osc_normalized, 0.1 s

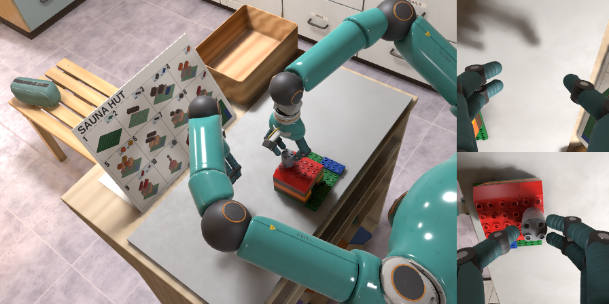R 460 29 1004, 2 -2 -100, 100 2 2, 30, tips 0 -24 145, 12 23 146, -12 23 146. L 594 150 958, 0 0 -100, 100 0 0, 70, tips 0 44 145, 12 -43 147, -12 -43 146. Base. Camera 46 583 1951, 45 -40 -80, -77 -63 -13

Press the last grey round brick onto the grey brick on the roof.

[-0.007, -0.051, 0.062, 0.000, 0.008, 0.000, 0.40, 0.000, -0.007, 0.000, 0.000, 0.007, 0.000, 0.000, 0.000, 0.000, 0.000, 0.000, 0.000, 0.000, 0.000, 0.000, -0.11, 0.000, 0.000, 0.000, 0.000, 0.000, 0.000, 0.000, 0.000, 0.000, 0.000, 0.000, 0.000]
